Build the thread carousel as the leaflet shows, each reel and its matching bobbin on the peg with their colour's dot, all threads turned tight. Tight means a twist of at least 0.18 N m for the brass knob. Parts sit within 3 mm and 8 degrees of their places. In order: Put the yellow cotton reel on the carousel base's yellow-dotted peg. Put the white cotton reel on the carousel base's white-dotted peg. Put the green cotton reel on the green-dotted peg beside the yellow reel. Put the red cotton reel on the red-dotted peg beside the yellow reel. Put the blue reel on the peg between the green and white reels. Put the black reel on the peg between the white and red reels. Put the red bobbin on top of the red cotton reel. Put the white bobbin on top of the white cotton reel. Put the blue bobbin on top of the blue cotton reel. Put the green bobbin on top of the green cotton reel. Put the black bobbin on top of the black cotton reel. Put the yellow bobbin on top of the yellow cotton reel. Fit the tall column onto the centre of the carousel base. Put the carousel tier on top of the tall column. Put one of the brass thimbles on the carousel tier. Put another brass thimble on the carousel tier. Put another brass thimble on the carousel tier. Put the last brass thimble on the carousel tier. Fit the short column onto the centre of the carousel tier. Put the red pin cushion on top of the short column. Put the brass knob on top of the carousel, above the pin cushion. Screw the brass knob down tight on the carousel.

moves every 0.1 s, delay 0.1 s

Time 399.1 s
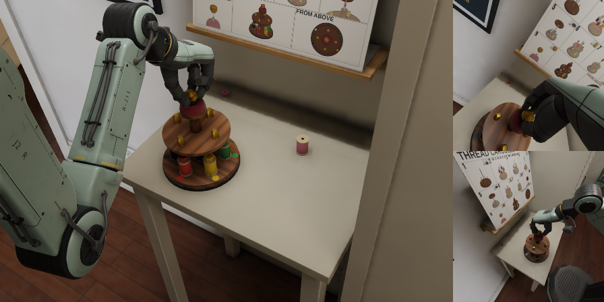C544 R470647445500600501561500579019t516537647i531575650m508576649r486552567e433630345

R500501500499519500500t512524492i497487496
R500501500500514500500
R500501500500508500500
hold
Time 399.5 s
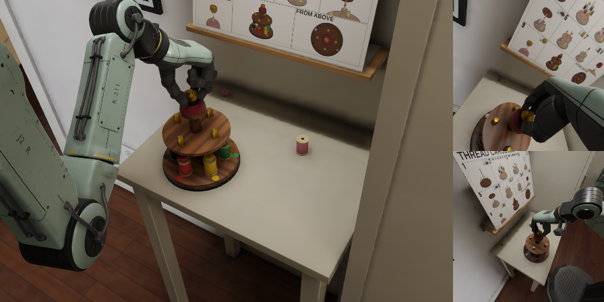C544 R470647445500600501577499563019t516537647i531575650m508576649r487552567e433630347

Rt513524491i497487495
hold
Rt512522493i497488496m499490496
R500501500500496500500t506510498i499495499m500495499
R500501500500488500500t500500501i501500500m501500500
R500501499500484500500t500499500m500501500
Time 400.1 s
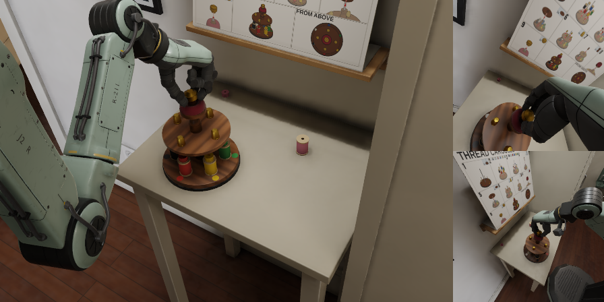C544 R470647445500600501576499565020t516537647i531575650m508576649r486552567e433630347

R500502499500483500500i500501500m500501500
R500500500500487500500t500499499m500501500
R500498500t500498500i499501500m500502500
R500497500500499500500t500494500i499506500m500507500r500499502
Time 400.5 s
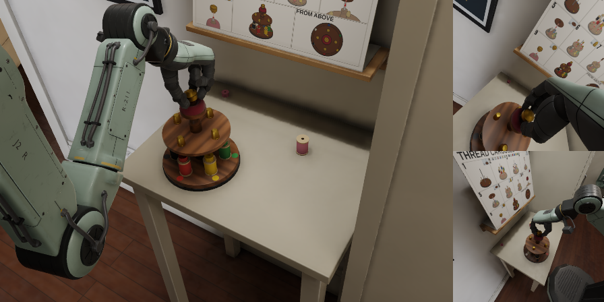C544 R470647445500600500559500581023t516535648i532577650m508577650r486552567e433630345

R500498500t502494501i499508500r500498506
Rt503496501i500506500m500504500r500497508
Rt503498501i500502500r500498508
Rr500499506
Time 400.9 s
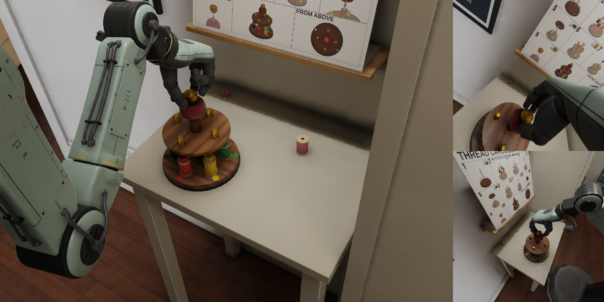C544 R470647445500600500558500582036t517529648i531585650m508584650r487549573e433630345

R500494500i500499500r500500504
R499486500
R493482500
R485483500r500500501
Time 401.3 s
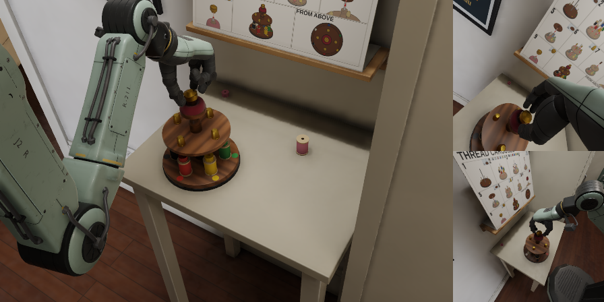C544 R470644445500600500558500582036t519529649i531584650m508584650r487549579e434630347

R474482499
R465481498
R461482498
R462484498
